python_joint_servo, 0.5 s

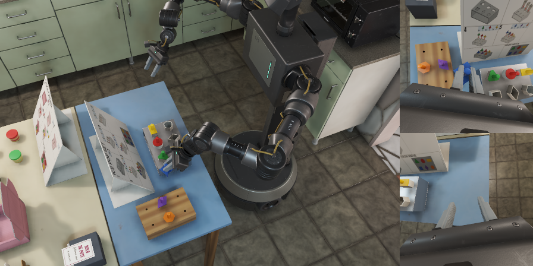R joints 96 54 -100 118 -58 -25 -49, 579 -292 186, 56 17 -81, 28 -96 0, 52. L joints 89 46 -83 97 -65 -20 -61, 669 285 217, 57 -16 -81, -28 -96 -1, 13. Torso joints 746. Camera 819 1014 1501, -21 -53 -82, -94 35 2
right.servo_j([1.668, 0.946, -1.745, 2.057, -1.004, -0.435, -0.848])
right.gripper.move(0.052)
left.servo_j([1.545, 0.795, -1.448, 1.687, -1.139, -0.356, -1.060])
left.gripper.move(0.013)
torso.move(0.746)

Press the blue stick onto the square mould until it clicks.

right.servo_j([1.667, 0.946, -1.745, 2.056, -1.002, -0.437, -0.849])
left.servo_j([1.527, 0.763, -1.451, 1.950, -1.105, -0.298, -1.130])
left.gripper.move(0.006)
